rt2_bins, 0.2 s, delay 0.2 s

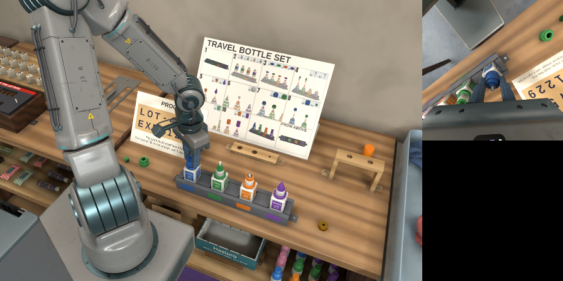R 367 -20 105, 1 0 -100, 50 87 1, 29. Base. Camera -251 -364 832, 66 31 -68, 42 -91 0

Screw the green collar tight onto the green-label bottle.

0 128 128 128 128 128 128 156 128 128 128
